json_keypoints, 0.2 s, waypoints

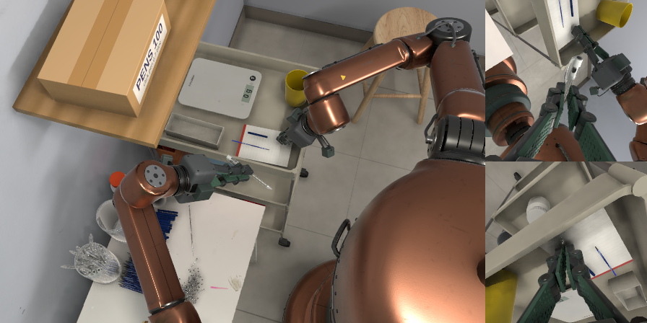R 399 -367 802, 39 -14 -91, 34 94 0, 3. L 457 -172 959, -57 -51 -64, -34 -57 75, 7. Camera 314 209 1976, 14 -37 -92, -96 -28 -3
{"right": {"points": [352.3, -350.2, 911.5, 395.4, -377.7, 802.3, 403.1, -356.3, 802.3]}, "left": {"points": [525.4, -110.8, 1036.5, 452.5, -180.1, 969.8, 461.7, -164.6, 949.1]}}

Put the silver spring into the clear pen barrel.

{"right": {"points": [352.3, -350.1, 914.4, 395.8, -376.3, 805.2, 402.7, -357.1, 805.2]}, "left": {"points": [525.5, -110.7, 1036.4, 453.8, -178.0, 967.0, 460.5, -166.7, 951.9]}}
